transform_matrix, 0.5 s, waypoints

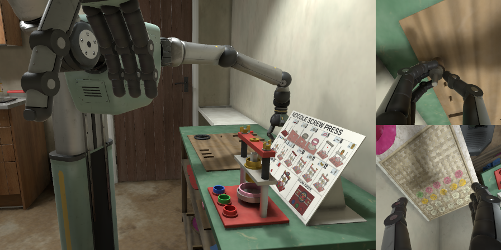R 376 -545 440, 0 0 -100, 0 100 0, 126, tips 0 -75 145, 23 74 147, 0 74 147, -23 74 147. L 540 608 77, -1 0 -100, -100 -6 1, 24, tips 0 17 143, 23 -9 144, 0 -25 147, -23 -10 144. Base. Camera 556 -786 469, -32 92 -22, 94 33 -1
right matrix: -1.000 0.000 -0.003 0.376 0.000 1.000 0.000 -0.545 0.003 0.000 -1.000 0.440; gripper: 0.126; thumb: 0.000 -0.075 0.145; index: 0.023 0.074 0.147; middle: 0.000 0.074 0.147; ring: -0.023 0.074 0.147
left matrix: 0.058 -0.998 -0.005 0.540 -0.998 -0.058 -0.002 0.608 0.002 0.006 -1.000 0.077; gripper: 0.024; thumb: 0.000 0.017 0.143; index: 0.023 -0.009 0.144; middle: 0.000 -0.025 0.147; ring: -0.023 -0.010 0.144
base: 0.000 0.000 0.000

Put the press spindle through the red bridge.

right matrix: -1.000 0.000 -0.003 0.376 0.000 1.000 0.001 -0.545 0.003 0.001 -1.000 0.440
left matrix: 0.058 -0.998 -0.006 0.540 -0.998 -0.058 -0.003 0.603 0.002 0.006 -1.000 0.133; gripper: 0.010; thumb: 0.000 0.006 0.139; index: 0.023 -0.008 0.144; middle: 0.000 -0.007 0.142
